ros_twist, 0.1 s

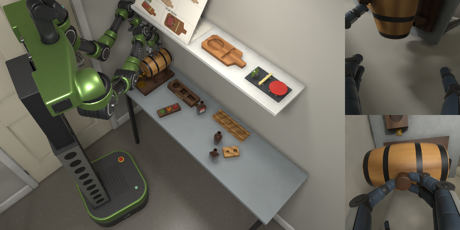R 597 294 234, 9 2 -100, -97 -22 -9, 19, tips 0 -18 144, 12 18 145, -12 16 144. L 645 464 240, 51 -58 -63, -14 67 -73, 126, tips 0 79 143, 12 -78 144, -12 -78 145. Base. Camera -3 -942 1617, 28 47 -84, 86 -51 0

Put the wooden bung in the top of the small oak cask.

right_twist: {linear: {x: -0.005, y: 0.003, z: -0.023}, angular: {x: 0.00, y: 0.00, z: 0.00}}
right_gripper: {position: 0.004}
right_thumb: {thumb_x: 0.000, thumb_y: 0.000, thumb_z: 0.000}
right_index: {index_x: 0.000, index_y: 0.000, index_z: 0.000}
right_middle: {middle_x: 0.000, middle_y: 0.000, middle_z: 0.000}
left_twist: {linear: {x: 0.000, y: 0.000, z: 0.000}, angular: {x: 0.00, y: 0.00, z: 0.00}}
left_gripper: {position: 0.126}
left_thumb: {thumb_x: 0.000, thumb_y: 0.000, thumb_z: 0.000}
left_index: {index_x: 0.000, index_y: 0.000, index_z: 0.000}
left_middle: {middle_x: 0.000, middle_y: 0.000, middle_z: 0.000}
cmd_vel: {linear: {x: 0.000, y: 0.000}, angular: {z: 0.00}}
